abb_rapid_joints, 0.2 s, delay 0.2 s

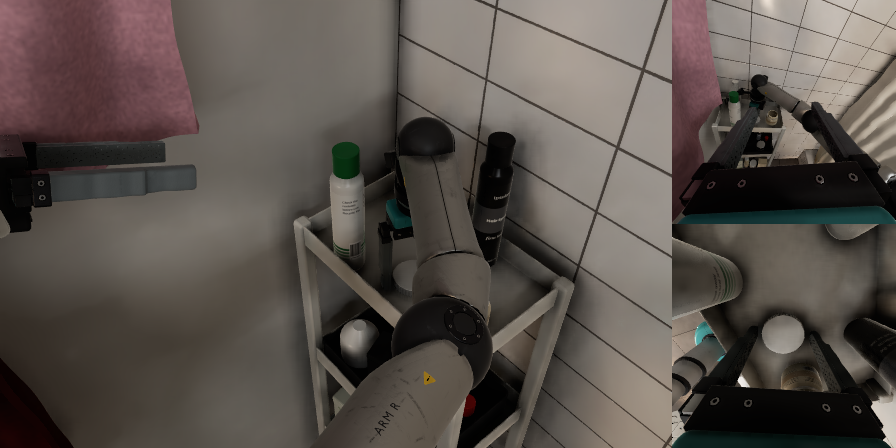R joints 78 32 -62 46 -112 97 -11, 547 -288 16, 1 1 -100, 37 -93 0, 76. L joints 164 42 -117 134 83 -16 -92, 305 -82 395, 51 -81 -29, -74 -59 33, 80. Torso joints 277. Camera -66 -278 697, 72 12 -69, 12 -99 -4
T_ROB_R: MoveAbsJ [77.5,31.8,-62.1,46.1,-112.1,96.9,-11.5], vmax, fine, tool0;
T_ROB_R: g_MoveTo 76.3;
T_ROB_L: MoveAbsJ [164.3,41.9,-117.0,134.2,83.4,-16.2,-92.3], vmax, fine, tool0;
T_ROB_L: g_MoveTo 80.0;
Set_torso [276.8];

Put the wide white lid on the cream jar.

T_ROB_R: g_MoveTo 50.3;
